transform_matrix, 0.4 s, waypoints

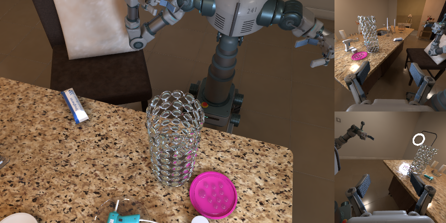R 276 -275 268, 54 84 -7, 81 -50 31, 96. L 368 256 260, 48 -86 -16, -88 -48 -4, 96. Base. Camera 1163 -9 884, -55 -16 -82, -28 96 0
right matrix: -0.221 0.811 0.541 0.276 0.223 -0.498 0.838 -0.275 0.949 0.306 -0.071 0.268; gripper: 0.096
left matrix: 0.039 -0.878 0.477 0.368 -0.158 -0.477 -0.865 0.256 0.987 -0.042 -0.157 0.260; gripper: 0.096
base: 0.000 0.000 0.000

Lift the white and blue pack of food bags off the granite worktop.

right matrix: -0.222 0.810 0.542 0.276 0.224 -0.499 0.837 -0.275 0.949 0.307 -0.071 0.268
left matrix: 0.040 -0.879 0.475 0.368 -0.158 -0.475 -0.865 0.256 0.987 -0.041 -0.158 0.260
base: -0.003 -0.081 0.145
